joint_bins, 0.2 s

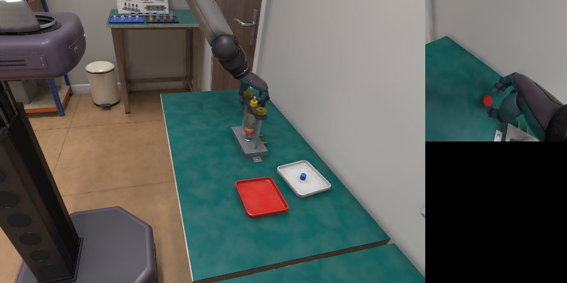R joints -27 71 -26 87 -38 -15 67, 646 81 50, 0 0 -100, 100 -2 0, 34, tips 15 22 124, 24 71 125, 6 71 125, -10 41 66, -22 39 59. Torso joints 820. Base. Camera 306 -677 485, 21 78 -59, 97 -23 5

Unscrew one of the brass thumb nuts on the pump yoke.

132 106 129 146 125 135 127 65 128 133 127 127 125 128 128 125 127 128 128 128 128 128 128 128 128 128 128
